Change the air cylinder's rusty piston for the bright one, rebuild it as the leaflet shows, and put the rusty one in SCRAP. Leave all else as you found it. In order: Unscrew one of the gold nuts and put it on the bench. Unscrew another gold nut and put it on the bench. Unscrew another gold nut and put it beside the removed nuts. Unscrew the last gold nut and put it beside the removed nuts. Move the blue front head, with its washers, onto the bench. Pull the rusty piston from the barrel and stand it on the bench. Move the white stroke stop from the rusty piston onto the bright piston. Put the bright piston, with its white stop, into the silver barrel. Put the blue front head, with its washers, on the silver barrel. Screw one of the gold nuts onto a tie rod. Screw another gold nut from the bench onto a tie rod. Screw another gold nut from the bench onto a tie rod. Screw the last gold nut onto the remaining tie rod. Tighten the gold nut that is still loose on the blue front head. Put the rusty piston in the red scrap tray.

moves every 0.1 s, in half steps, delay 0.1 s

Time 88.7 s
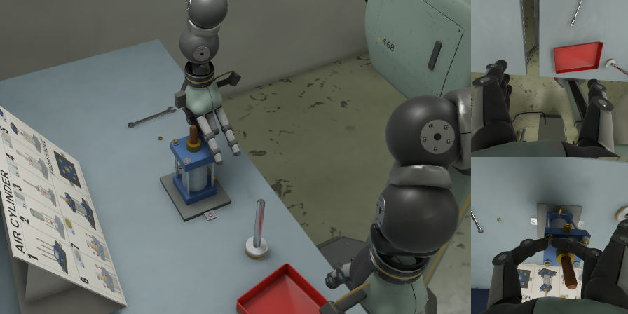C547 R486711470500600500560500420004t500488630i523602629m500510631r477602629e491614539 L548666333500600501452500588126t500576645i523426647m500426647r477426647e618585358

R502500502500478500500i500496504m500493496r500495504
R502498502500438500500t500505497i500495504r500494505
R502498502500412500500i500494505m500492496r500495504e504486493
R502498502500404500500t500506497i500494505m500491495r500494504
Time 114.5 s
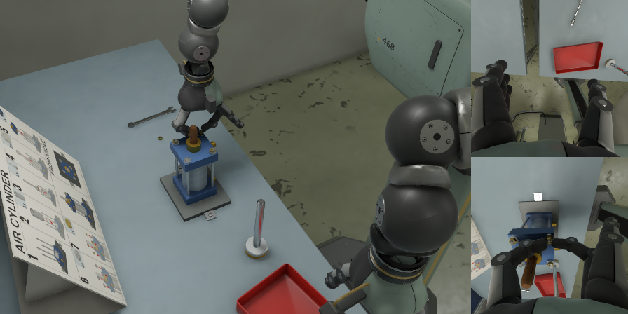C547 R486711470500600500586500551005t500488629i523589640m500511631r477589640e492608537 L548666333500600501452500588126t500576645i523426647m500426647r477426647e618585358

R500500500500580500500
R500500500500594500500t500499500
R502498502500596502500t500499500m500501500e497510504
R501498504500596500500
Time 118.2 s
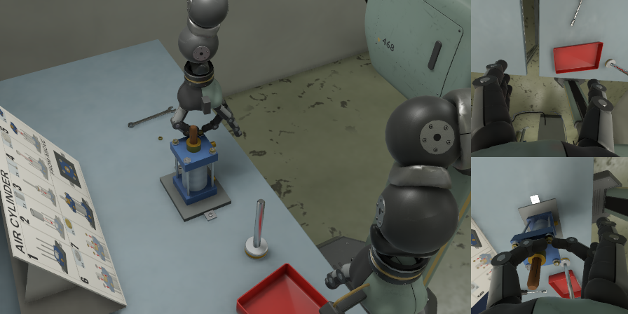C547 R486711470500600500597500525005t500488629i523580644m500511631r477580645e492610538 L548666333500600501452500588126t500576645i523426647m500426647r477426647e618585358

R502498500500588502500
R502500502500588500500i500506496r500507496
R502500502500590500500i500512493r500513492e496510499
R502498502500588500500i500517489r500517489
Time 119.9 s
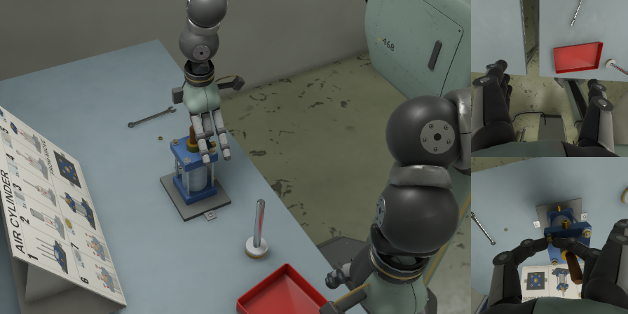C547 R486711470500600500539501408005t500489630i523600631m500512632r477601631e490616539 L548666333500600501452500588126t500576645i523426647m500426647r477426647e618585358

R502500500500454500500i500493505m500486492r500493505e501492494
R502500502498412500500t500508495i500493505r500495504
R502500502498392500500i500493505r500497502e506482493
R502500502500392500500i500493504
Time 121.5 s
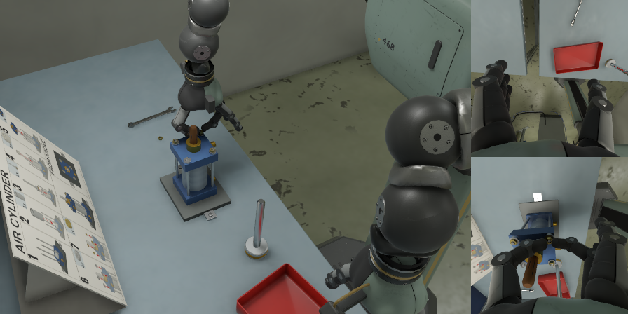C547 R486711470500600500589500546005t500488629i523578645m500511631r477584643e492608537 L548666333500600501452500588126t500576645i523426647m500426647r477426647e618585358

R500498502500592500500t500498500m500502500r500500499e496512501
R500498502498594500500r500499500
R502498502500596500500t500499500i500511494r500507495
R504498503500594498500i500516490r500510493e496512497
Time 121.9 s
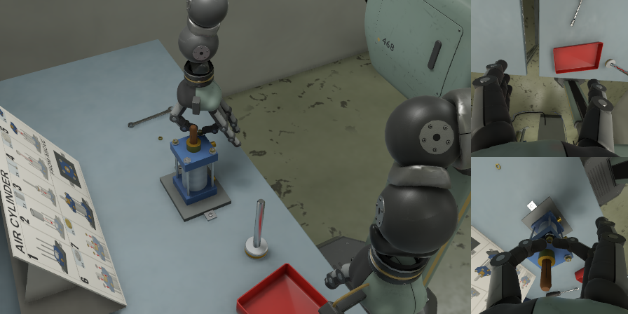C547 R486711470500600500599500483008t500486629i523579645m500512631r477583644e491611539 L548666333500600501452500588126t500576645i523426647m500426647r477426647e618585358

R502498500500594500500i500515490r500518487
R502500502500588500500i500511492
R502500502500552500500i500509493r500510492
R500498502500518500500r500505496
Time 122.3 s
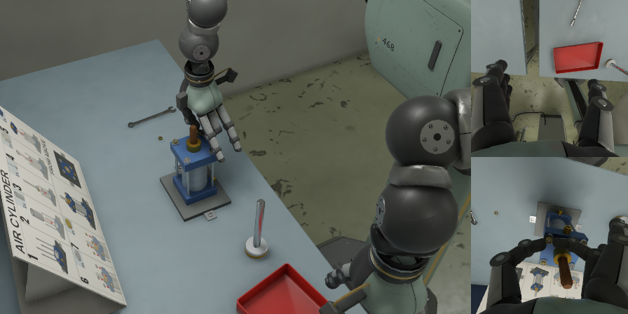C547 R486711470500600500564500423009t500486629i523595635m500512631r477593637e491614539 L548666333500600501452500588126t500576645i523426647m500426647r477426647e618585358

Ri500504496
hold
Rr500504496
Ri500501499
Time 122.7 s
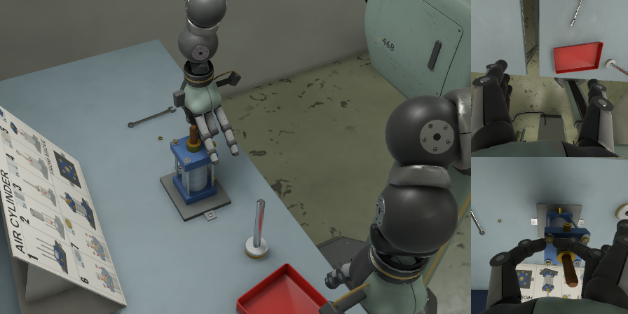C547 R486711470500600500557500418009t500486629i523601630m500512631r477595636e490615539 L548666333500600500452500588126t500576645i523426647m500426647r477426647e618585358

Rt500504500m500496500r500508493
Rt500505500i500501500m500494500
Rt500505500
Rt500502500m500499499
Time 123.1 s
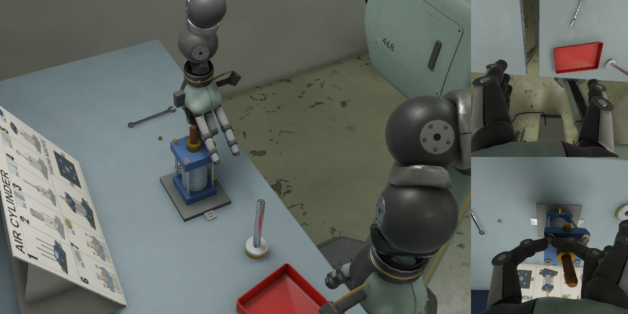C547 R486711470500600500558500418004t500488630i523603628m500510632r477599633e490615539 L548666333500600501452500588126t500576645i523426647m500426647r477426647e618585358

R502500502500478500500t500502497i500498502m500494496r500502498
R502500502500438500500t500503497i500497503r500500499e501492494
R502500502500410500500i500496504m500492496r500499501
R502500502498402500500t500504497i500495504m500492496r500499501e506482493
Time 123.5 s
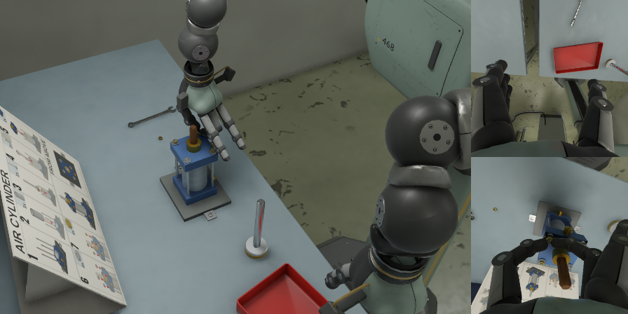C547 R486711470500600500580500440004t500488629i523601631m500510631r477598634e491614539 L548666333500600501452500588126t500576645i523426647m500426647r477426647e618585358

R502500502498402500500t500505497i500495504m500491496r500499501
R502500502500402502500i500497503m500490495r500497502
R502500502500402502500
R502500502500402500500t500507496i500499501m500489494r500497502
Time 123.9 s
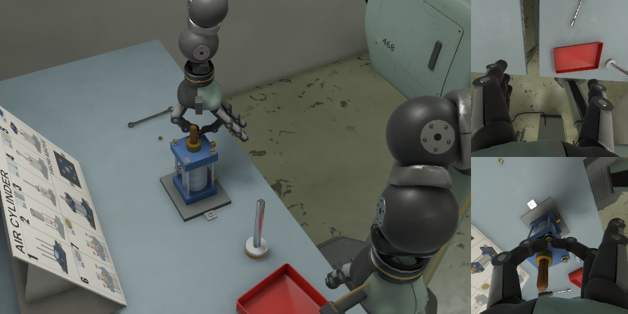C547 R486711470500600500599500511004t500488629i523594637m500510631r477595636e492610538 L548666333500600501452500588126t500576645i523426647m500426647r477426647e618585358

R502500502500424500500i500497502m500488493r500495504e504486493
R502500502500466500500t500508495i500496503r500493504
R502500502500492500500m500487493r500495504
Ri500497502r500497502
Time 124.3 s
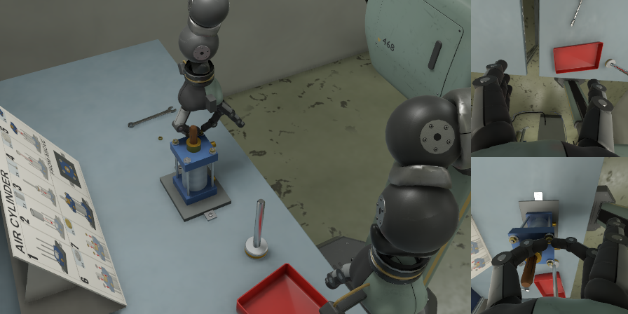C547 R486711470500600500585500552004t500488629i523591638m500510631r477588640e493608537 L548666333500600501452500588126t500576645i523426647m500426647r477426647e618585358

Ri500498501r500496502
Rt500504497i500500499m500493496r500498501
R502500502500502500500t500500499i500502499m500499500r500501499
R502500502500524500500t500499500i500501500m500501500
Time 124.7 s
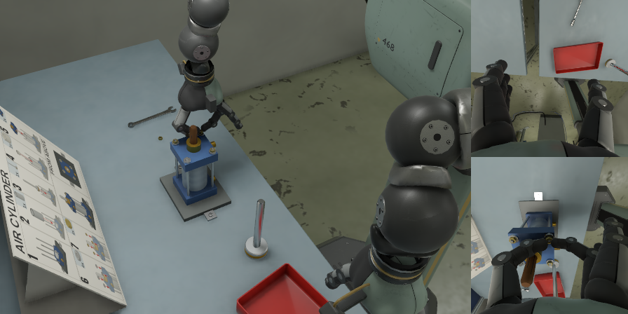C547 R486711470500600500585500552004t500488629i523589640m500510631r477585642e493608537 L548666333500600501452500588126t500576645i523426647m500426647r477426647e618585358

R502500502500558500500t500499500
R500500502500580500500t500499500i500500501m500502500
R500500502500588500500t500498500m500502500e496512501
R502498500500588500500
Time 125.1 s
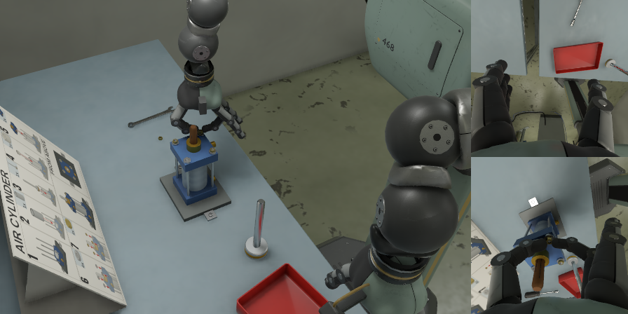C547 R486711470500600500600500509006t500487629i523590639m500511631r477588640e492610538 L548666333500600501452500588126t500576645i523426647m500426647r477426647e618585358

R502498500500588500500t500499500m500501500
R502500502500588500500i500505497r500505497
R502500502500588500500i500509493r500510493e496512499
R502498502500586500500i500509493r500511492
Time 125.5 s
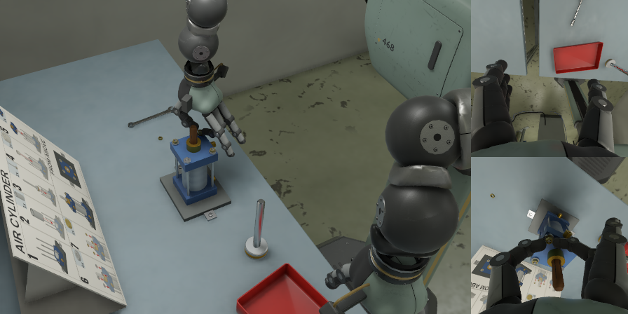C547 R486711470500600500583500445009t500486629i523592638m500512631r477590639e491613539 L548666333500600501452500588126t500576645i523426647m500426647r477426647e618585358

R502498502500588500500i500508494r500509493
R502498502500568500500t500501500i500505496m500499500r500506495
R502498502500534500500i500503497
Rr500502498
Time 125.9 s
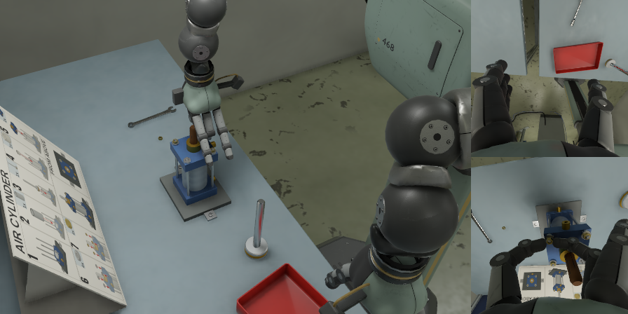C547 R486711470500600500542500409008t500486629i523601631m500512631r477601631e490616540 L548666333500600501452500588126t500576645i523426647m500426647r477426647e618585358

hold
R502500502
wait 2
R502500502
Rm500500499e501494494
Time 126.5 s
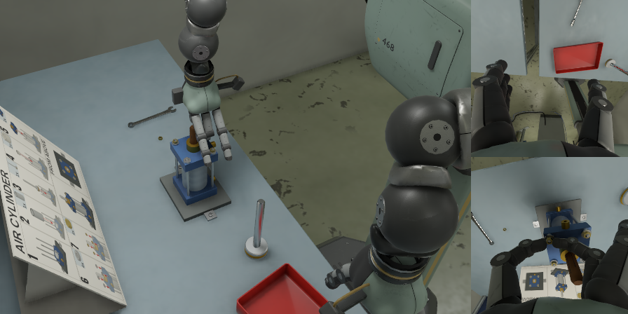C547 R486711470500600500541500409007t500487629i523602629m500512631r477602629e490616540 L548666333500600501452500588126t500576645i523426647m500426647r477426647e618585358

hold
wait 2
Rt500503500m500497501
Rt500505500m500496501
Rt500502500m500501500
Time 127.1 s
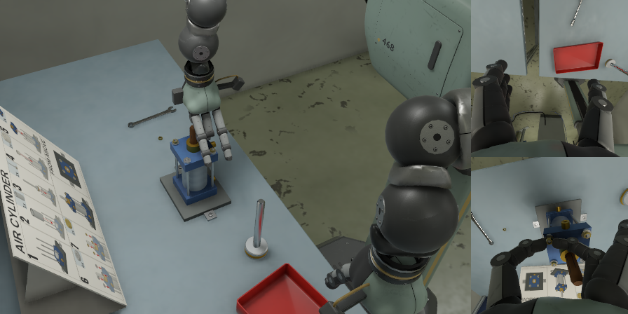C547 R486711470500600500541500409006t500487629i523602629m500511630r477602629e490615539 L548666333500600501452500588126t500576645i523426647m500426647r477426647e618585358

Rt500502498i500499501m500496497r500499501
Rt500503497i500495504m500494496r500496504
Ri500494505r500494505
R502500502500474500500i500494505
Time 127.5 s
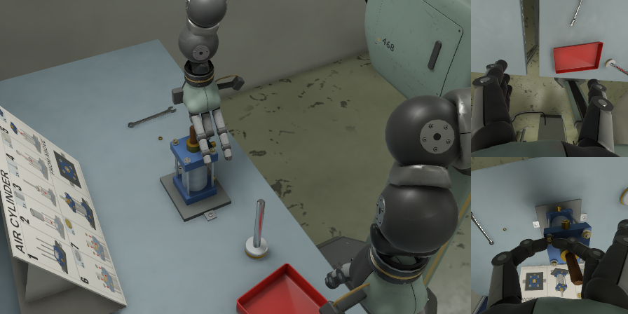C547 R486711470500600500541500409005t500488629i523601630m500511630r477601630e490615540 L548666333500600500452500588126t500576645i523426647m500426647r477426647e618585358

R502500502500430500500t500504498i500494504m500493497r500496503
R502500502500402500500t500505497i500493505m500492496r500495504
R502500502500392500500i500493504m500491496r500494504e504484493
R502500502498392502500i500495504m500490495
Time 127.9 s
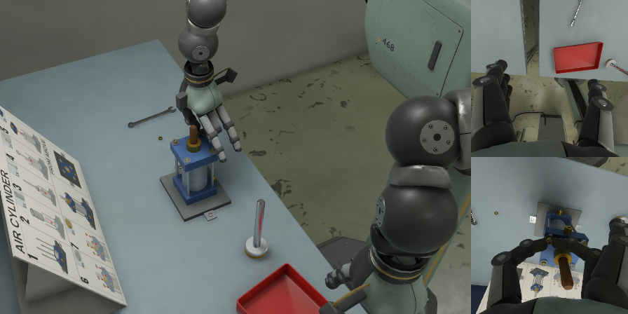C547 R486711470500600500577500436005t500488629i523593636m500511630r477595635e491614539 L548666333500600501452500588126t500576645i523426647m500426647r477426647e618585358

R502500502498388502500t500506497i500495503r500496502
R502500502500390500500t500507496i500494503m500489494r500495503e504482489
R502500502500390500500i500495503m500488494r500493504
R502500502500414500500t500508495i500495503m500488493r500493504
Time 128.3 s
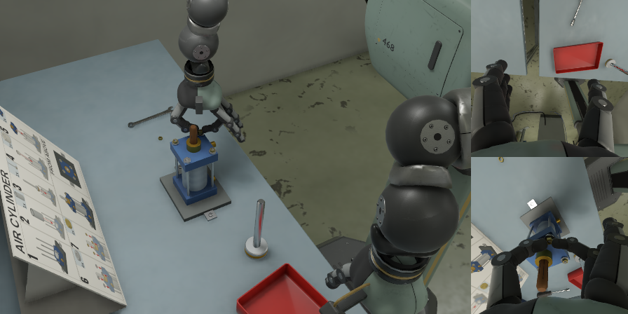C547 R486711470500600500599500514005t500488629i523586641m500511630r477589639e492610538 L548666333500600500452500588126t500576645i523426647m500426647r477426647e618585358

R502500502500460500500i500495503r500494503
Ri500495502r500495503
R502500502500500502500
hold
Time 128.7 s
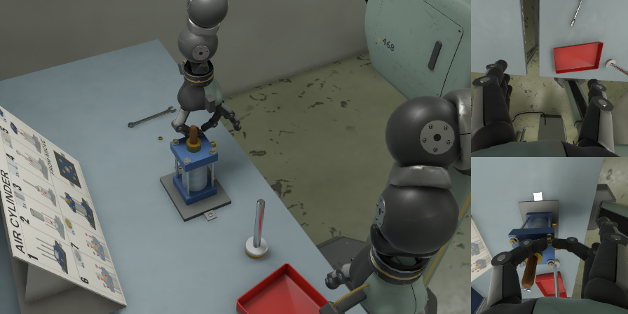C547 R486711470500600500586500550005t500488629i523580644m500511630r477581644e492609538 L548666333500600501452500588126t500576645i523426647m500426647r477426647e618585358

R502500502500500500500
hold
hold
R502500502500502500500t500504498m500493497
R502500502500510500500t500499500m500499500
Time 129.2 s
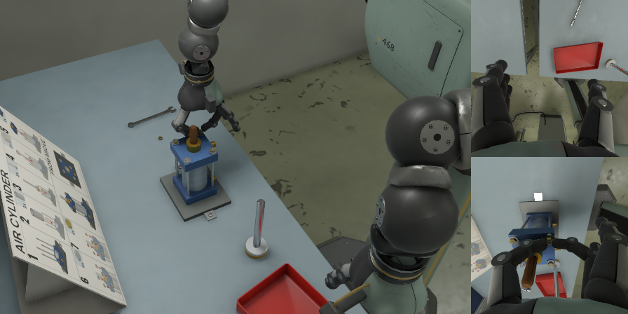C547 R486711470500600500586500550005t500488629i523578644m500511630r477579645e492609538 L548666333500600501452500588126t500576645i523426647m500426647r477426647e618585358

R502500502500544500500m500501500
R502500502500578500500t500499500e496510501
R502500502500592500500
R502498502500594500500
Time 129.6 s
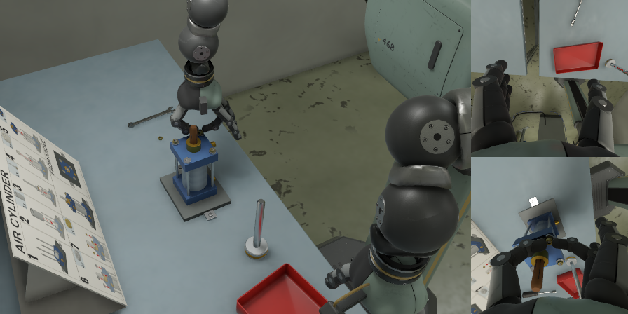C547 R486711470500600500599500512007t500487629i523579644m500511630r477579645e492610538 L548666333500600501452500588126t500576645i523426647m500426647r477426647e618585358

R502498502500596500500e496512501
R502498502500594500500
R502498500500594500500
R502500502500588500500
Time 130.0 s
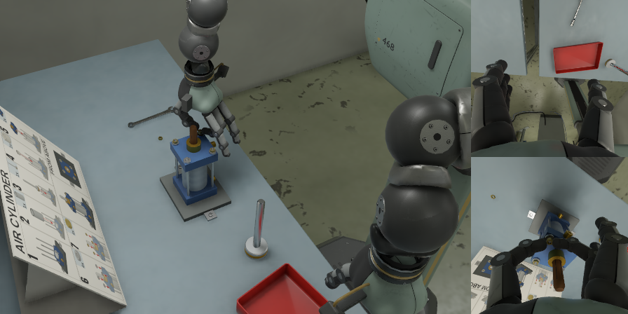C547 R486711470500600500582500443007t500487629i523579644m500512630r477579645e491613539 L548666333500600501452500588126t500576645i523426647m500426647r477426647e618585358

R502500502500554500500i500511495r500511494
R502498502500518500500i500516491r500513492
R502498502r500512492
R502498502500500500500i500509493r500510493
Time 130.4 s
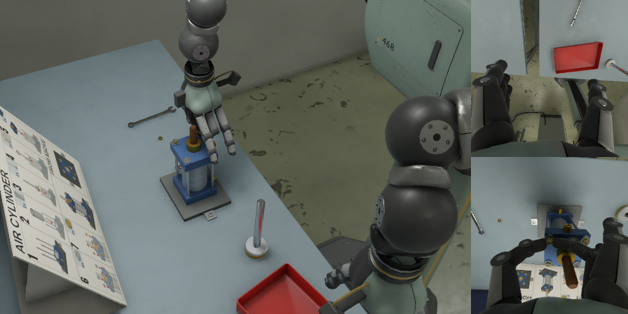C547 R486711470500600500559500419007t500487629i523590639m500512630r477589640e490615540 L548666333500600501452500588126t500576645i523426647m500426647r477426647e618585358

Rt500502500i500511492m500498500r500512491
Rt500505500m500495500
hold
Rt500500499m500499500r500502498
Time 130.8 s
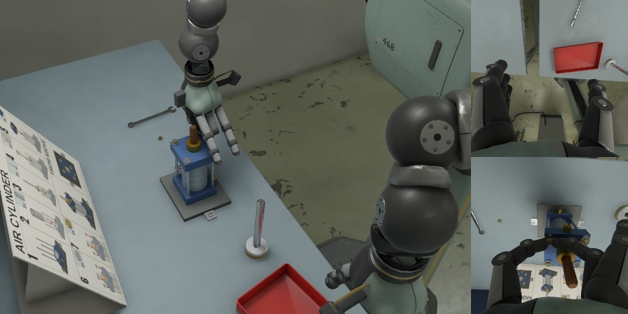C547 R486711470500600500559500419004t500489629i523601630m500511631r477601631e490615540 L548666333500600501452500588126t500576645i523426647m500426647r477426647e618585358

Rt500502498i500499501m500495497r500499500
Ri500496503m500494496r500497503
R502500502500494500500t500503498i500496504r500494505e501494494
R502500502500458500500i500495504e503488495
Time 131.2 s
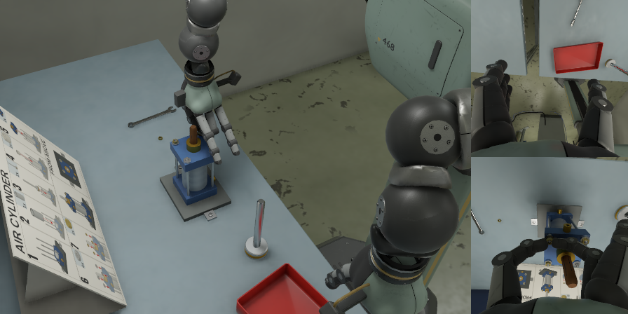C547 R486711470500600500559500419004t500489629i523600632m500510631r477601631e490615540 L548666333500600501452500588126t500576645i523426647m500426647r477426647e618585358

R502500502500422500500t500504498i500494504m500493497r500497503
R502500502500404500500m500492496r500501500
R502500502498402500500t500505497i500494504r500501499
R502500502498402500500i500495504m500491495e504486491
